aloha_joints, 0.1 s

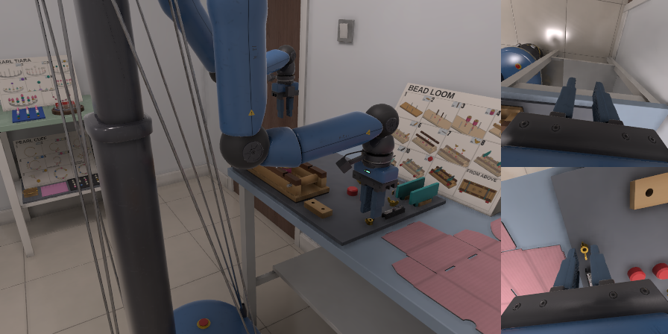R joints 10 -7 105 0 -98 -9, 386 -270 52, 0 0 -100, 2 100 0, 22. L joints 17 29 70 0 -99 -111, 583 374 119, 0 0 -100, 100 -6 0, 29. Torso joints 747. Base. Camera -270 -829 515, 46 80 -39, 86 -51 -2
[0.304, 0.502, 1.222, -0.002, -1.720, -1.933, 0.31, 0.174, -0.128, 1.841, -0.003, -1.713, -0.157, 0.23, 0.747, 0.000, 0.000, 0.000]

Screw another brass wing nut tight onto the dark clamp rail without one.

[0.303, 0.501, 1.223, -0.003, -1.719, -1.935, 0.31, 0.173, -0.127, 1.832, -0.003, -1.705, -0.161, 0.23, 0.747, 0.000, 0.000, 0.000]
